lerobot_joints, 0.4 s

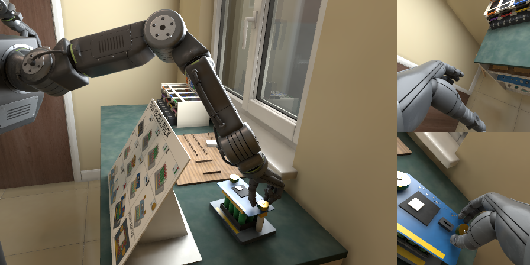R joints 146 61 95 81 -84 -47 -111, 118 -759 96, 0 0 -100, 67 -74 0, 30, tips 13 18 105, 20 61 106, 5 61 105, -8 34 55, -18 33 50. L joints -11 129 31 126 98 -57 59, 446 227 348, 0 0 -100, -100 0 0, 81, tips 13 10 103, 18 -89 104, 3 -90 105, -11 -90 102, -24 -88 86. Torso joints 702. Base. Camera -478 -746 500, 90 24 -38, 28 -96 6
{"right_j1.pos": 146.1, "right_j2.pos": 61.3, "right_j3.pos": 94.9, "right_j4.pos": 81.0, "right_j5.pos": -83.9, "right_j6.pos": -47.1, "right_j7.pos": -110.8, "right_grip.pos": 38, "right_thumb_x.pos": 13.4, "right_thumb_y.pos": 18.0, "right_thumb_z.pos": 104.7, "right_index_x.pos": 19.6, "right_index_y.pos": 60.7, "right_index_z.pos": 105.7, "right_middle_x.pos": 5.2, "right_middle_y.pos": 61.3, "right_middle_z.pos": 105.3, "right_ring_x.pos": -7.9, "right_ring_y.pos": 34.0, "right_ring_z.pos": 55.3, "right_little_x.pos": -18.0, "right_little_y.pos": 32.7, "right_little_z.pos": 50.0, "left_j1.pos": -11.2, "left_j2.pos": 129.3, "left_j3.pos": 31.1, "left_j4.pos": 126.0, "left_j5.pos": 98.5, "left_j6.pos": -56.8, "left_j7.pos": 59.5, "left_grip.pos": 100, "left_thumb_x.pos": 12.6, "left_thumb_y.pos": 10.3, "left_thumb_z.pos": 103.3, "left_index_x.pos": 17.8, "left_index_y.pos": -89.1, "left_index_z.pos": 104.2, "left_middle_x.pos": 3.4, "left_middle_y.pos": -89.6, "left_middle_z.pos": 105.2, "left_ring_x.pos": -10.6, "left_ring_y.pos": -90.1, "left_ring_z.pos": 102.1, "left_little_x.pos": -23.7, "left_little_y.pos": -87.9, "left_little_z.pos": 85.7, "t1.pos": 702.5, "forward.pos": 0.0, "left.pos": 0.0, "turn_left.pos": 0.0}

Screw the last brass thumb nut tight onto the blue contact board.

{"right_j1.pos": 146.1, "right_j2.pos": 59.9, "right_j3.pos": 93.8, "right_j4.pos": 81.8, "right_j5.pos": -84.4, "right_j6.pos": -48.1, "right_j7.pos": -109.8, "right_grip.pos": 38, "right_thumb_x.pos": 13.1, "right_thumb_y.pos": 18.0, "right_thumb_z.pos": 104.7, "right_index_x.pos": 20.0, "right_index_y.pos": 61.1, "right_index_z.pos": 105.4, "right_middle_x.pos": 5.2, "right_middle_y.pos": 61.5, "right_middle_z.pos": 105.1, "right_ring_x.pos": -7.9, "right_ring_y.pos": 34.0, "right_ring_z.pos": 55.4, "right_little_x.pos": -17.9, "right_little_y.pos": 32.7, "right_little_z.pos": 50.1, "left_j1.pos": -11.3, "left_j2.pos": 129.3, "left_j3.pos": 31.1, "left_j4.pos": 126.0, "left_j5.pos": 98.4, "left_j6.pos": -56.7, "left_j7.pos": 59.5, "left_grip.pos": 100, "left_thumb_x.pos": 12.6, "left_thumb_y.pos": 10.3, "left_thumb_z.pos": 103.3, "left_index_x.pos": 17.8, "left_index_y.pos": -89.1, "left_index_z.pos": 104.2, "left_middle_x.pos": 3.4, "left_middle_y.pos": -89.6, "left_middle_z.pos": 105.2, "left_ring_x.pos": -10.6, "left_ring_y.pos": -90.1, "left_ring_z.pos": 102.1, "left_little_x.pos": -23.7, "left_little_y.pos": -87.9, "left_little_z.pos": 85.7, "t1.pos": 702.5, "forward.pos": -0.1, "left.pos": -0.1, "turn_left.pos": 0.0}
